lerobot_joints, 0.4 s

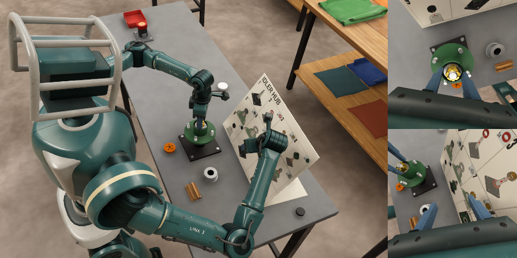R joints 52 34 -40 93 -106 85 -29, 540 -131 186, 20 52 -83, 93 -36 0, 72. L joints 76 29 -80 99 -101 95 29, 452 90 148, 0 0 -100, -64 -77 0, 43. Torso joints 470. Base. Camera -2 -623 1108, 33 55 -77, 87 -49 1
{"right_j1.pos": 52.1, "right_j2.pos": 34.3, "right_j3.pos": -39.5, "right_j4.pos": 92.8, "right_j5.pos": -105.6, "right_j6.pos": 84.9, "right_j7.pos": -28.8, "right_grip.pos": 65, "left_j1.pos": 76.4, "left_j2.pos": 28.9, "left_j3.pos": -79.8, "left_j4.pos": 98.9, "left_j5.pos": -101.1, "left_j6.pos": 95.1, "left_j7.pos": 28.6, "left_grip.pos": 39, "t1.pos": 470.3, "forward.pos": 0.0, "left.pos": 0.0, "turn_left.pos": 0.0}

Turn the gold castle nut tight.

{"right_j1.pos": 52.1, "right_j2.pos": 34.3, "right_j3.pos": -39.5, "right_j4.pos": 92.8, "right_j5.pos": -105.6, "right_j6.pos": 84.9, "right_j7.pos": -28.8, "right_grip.pos": 65, "left_j1.pos": 74.0, "left_j2.pos": 28.6, "left_j3.pos": -76.7, "left_j4.pos": 99.1, "left_j5.pos": -103.1, "left_j6.pos": 97.2, "left_j7.pos": 77.5, "left_grip.pos": 39, "t1.pos": 470.3, "forward.pos": -0.1, "left.pos": 0.1, "turn_left.pos": 0.0}
